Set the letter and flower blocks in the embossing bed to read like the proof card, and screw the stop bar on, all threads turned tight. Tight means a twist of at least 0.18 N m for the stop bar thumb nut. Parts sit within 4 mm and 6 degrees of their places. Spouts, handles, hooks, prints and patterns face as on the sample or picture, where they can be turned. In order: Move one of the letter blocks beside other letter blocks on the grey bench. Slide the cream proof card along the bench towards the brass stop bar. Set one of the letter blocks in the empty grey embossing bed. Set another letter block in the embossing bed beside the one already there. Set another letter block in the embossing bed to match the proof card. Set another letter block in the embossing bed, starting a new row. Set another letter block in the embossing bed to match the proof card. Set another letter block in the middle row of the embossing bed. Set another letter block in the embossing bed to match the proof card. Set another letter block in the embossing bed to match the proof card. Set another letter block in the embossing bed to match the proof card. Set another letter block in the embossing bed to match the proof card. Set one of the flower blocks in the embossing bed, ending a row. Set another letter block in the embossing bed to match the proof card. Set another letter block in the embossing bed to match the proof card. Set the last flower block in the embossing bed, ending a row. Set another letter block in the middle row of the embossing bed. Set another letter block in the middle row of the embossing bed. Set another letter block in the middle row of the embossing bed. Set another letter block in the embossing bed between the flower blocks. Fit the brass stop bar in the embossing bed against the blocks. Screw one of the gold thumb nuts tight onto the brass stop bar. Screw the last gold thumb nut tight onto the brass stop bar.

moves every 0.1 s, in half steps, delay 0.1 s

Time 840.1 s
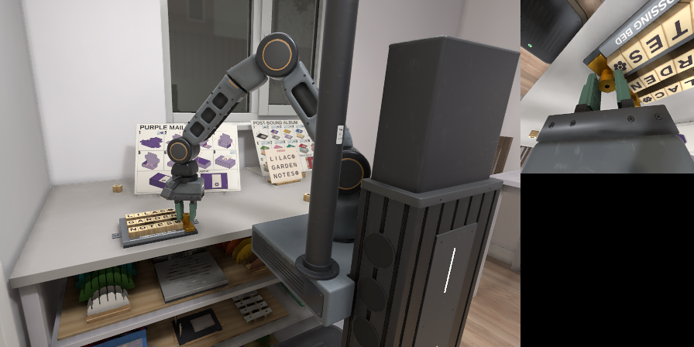C516 R451588437500600500401500511025e511479427

R502498501500604500500
R502498501500604500500
R502498501501604498500
R502498501501604498500
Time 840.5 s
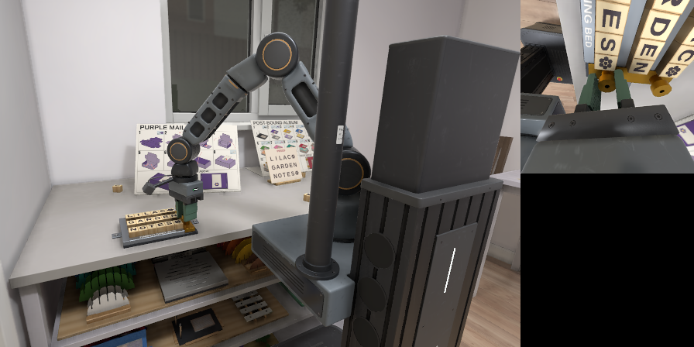C516 R451588437500600500428500569025e511479427

R502498501501602498500
R501498503502602501500
R501498503503604499500
R501498503501604498500
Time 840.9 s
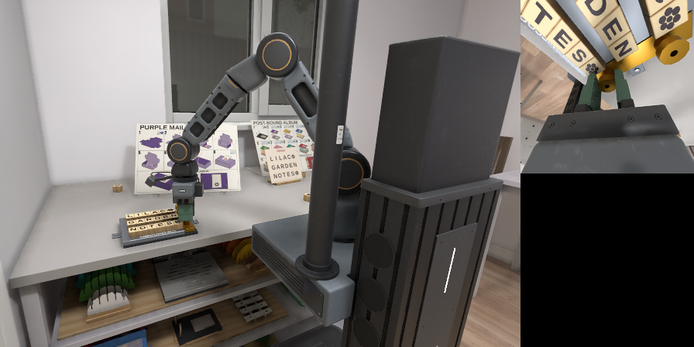C516 R451588437500600500503500600025e511479427

R501498503501604498500
R501498503503602499500
R501498503503604499500
R501498503503602499500
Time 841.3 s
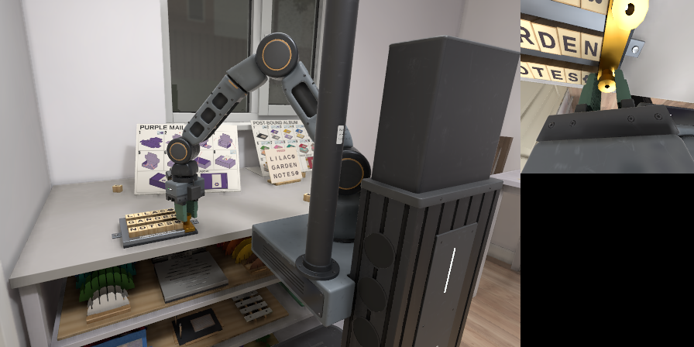C516 R451588437501600500564500577025e511479427

R501498503501604498500
R501498503501604498500
R501498503503604499500
R501498503503604499500
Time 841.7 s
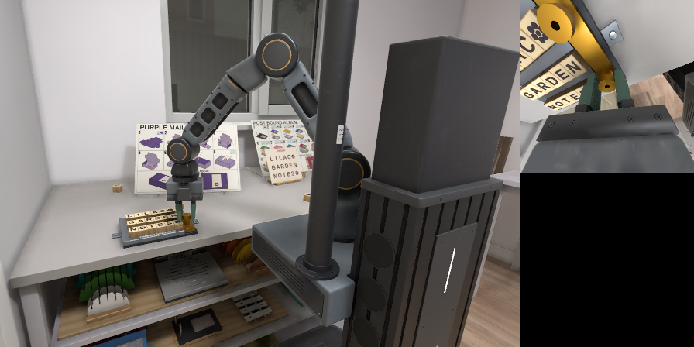C516 R451588437501600500600499505025e511479427

R501498503501602498500
R501498503500604500500
R501498503501604498500
R501498503501596498510
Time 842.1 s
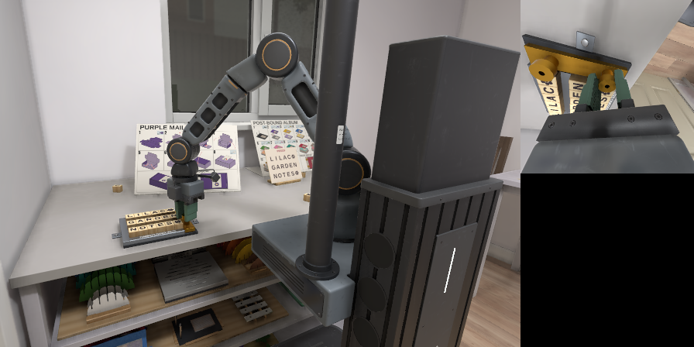C516 R451588437501600500582499443025e511479427

R501498503501562498509
hold
R502498501500504500500
hold
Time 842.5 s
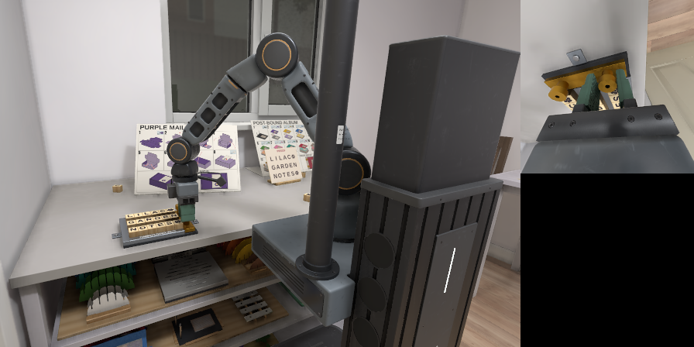C516 R451588437501600500539499408033e511479427

R500500500
hold
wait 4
R500500500502484501500
R500500500502464501500
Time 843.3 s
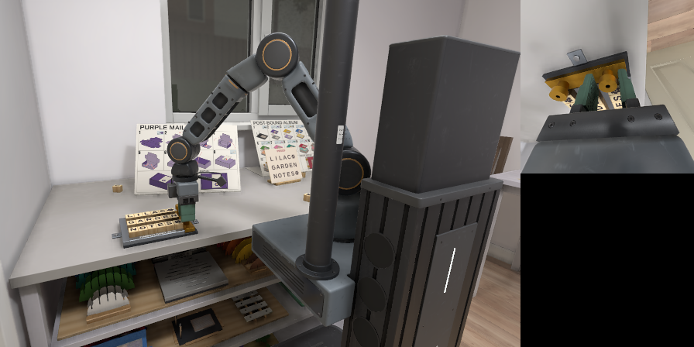C516 R451588437501600500539499408034e511479427

R501500498502434501500
R500500500500408500500
R500500500500394500500
R500500500498392499500
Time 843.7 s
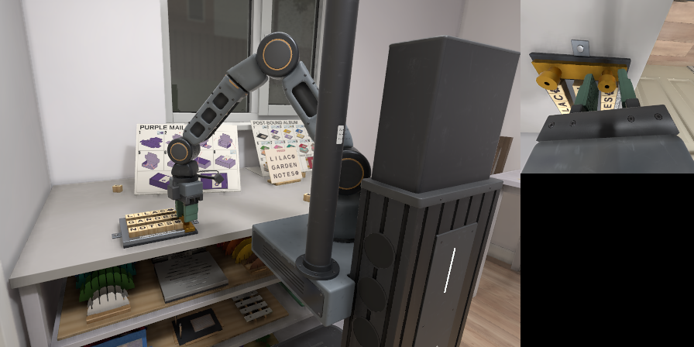C516 R451588437500600501575500433034e511479427

R500500500498392499500
R500500500499392502500
R500500500499392502500
R500500500500392500500
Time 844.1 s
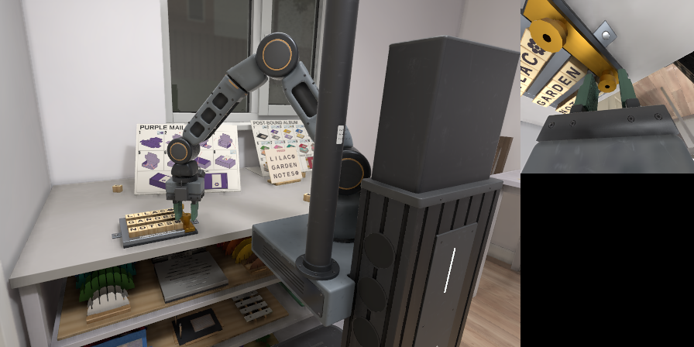C516 R451588437500600500600500506034e511479427

R500500500500392500500
R500500500500394500500
R500498500500392500500
R500500500500392500500
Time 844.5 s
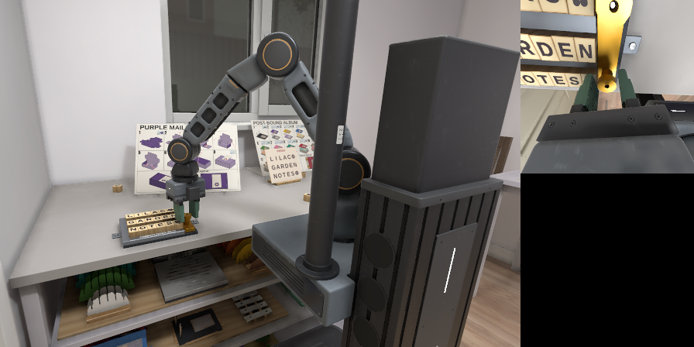C516 R451588437500600500567500574034e511479427

R500500500498392499500
R500500500498392499500
R500500500500392500500
R502500501499392502500
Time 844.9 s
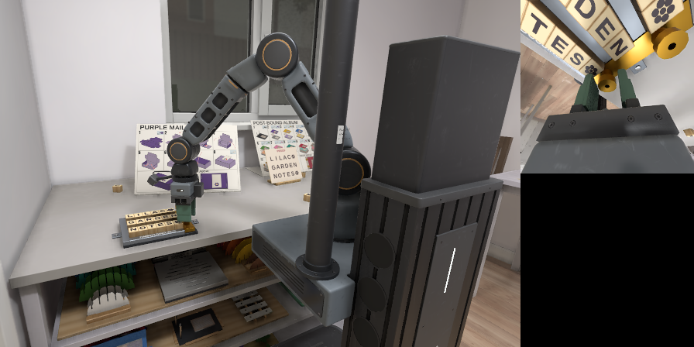C516 R451588437501600500495500600034e511479427

R500500500499390502500
R500500500500392500500
R500500500500392500500
R500500500500392500500
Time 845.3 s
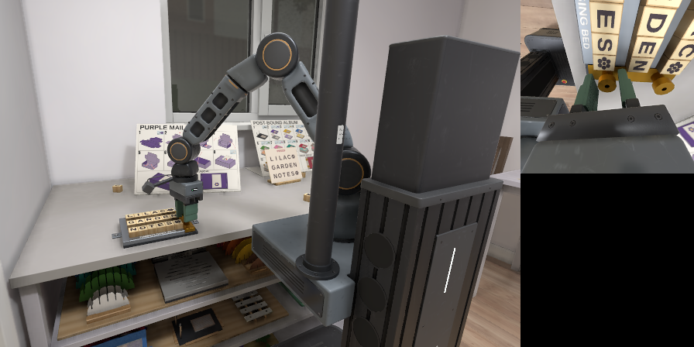C516 R451588437500600500426501567034e511479427

R500500500500392500500
R500500500500392500500
R502500501500392500500
R502500501499392502500
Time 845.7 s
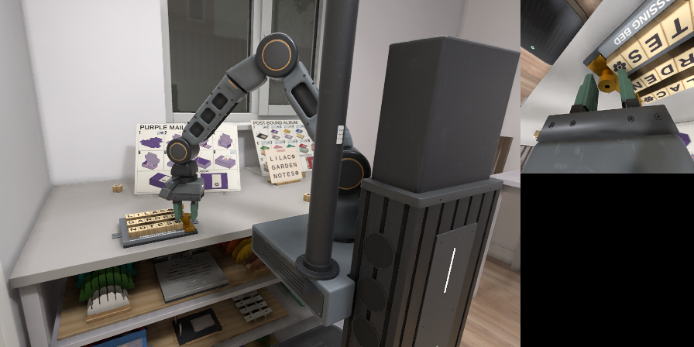C516 R451588437501600500400501495034e510479427

R500498500497392501500
R500498500500398500500
R500500500500434500500
hold
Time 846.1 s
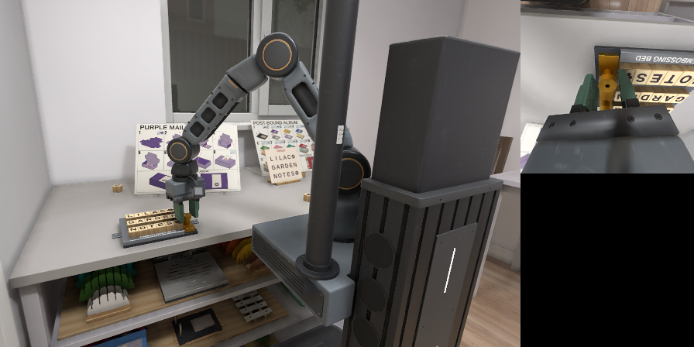C516 R451588437501600500431501427034e511479427

hold
R500500500500500500487
hold
hold
hold
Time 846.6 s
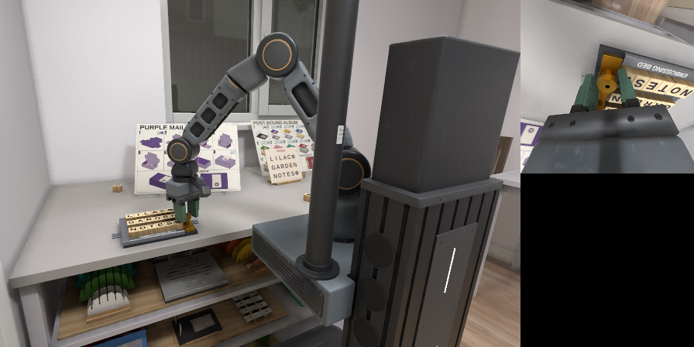C516 R451588437501600500440501420034e511479427

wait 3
R500500500500500500494
hold
hold
R500500500500542500500
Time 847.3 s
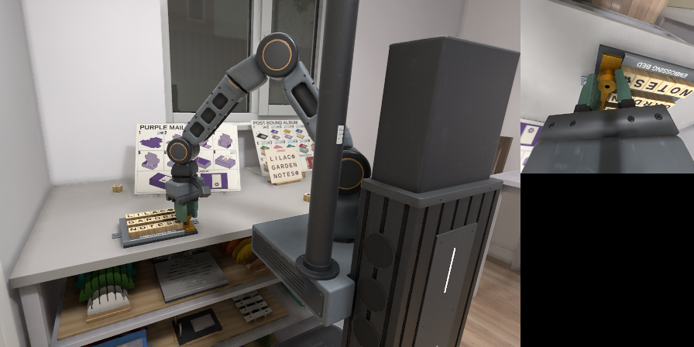C516 R451588437501600500440501420026e511479427

R500500500500584500500
R500500500500602500500
R499500502503602499500
R501500503503602499500
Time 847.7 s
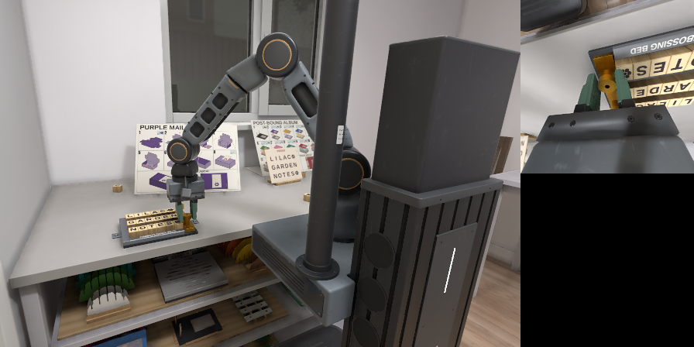C516 R451588437501600500410500457026e511479427

R502500501501604498500
R502500501500604500500
R502500501500600500500
R502500501501576498500
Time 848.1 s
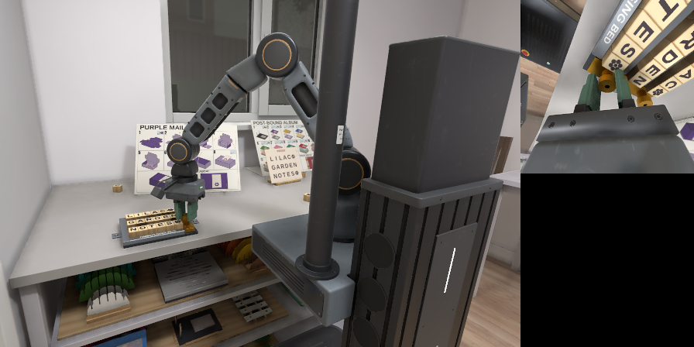C516 R451588437500600500407500538026e511479427

R502500501501550498500
R502500501501538498500
R502500501500534500500
R502500501500534500500
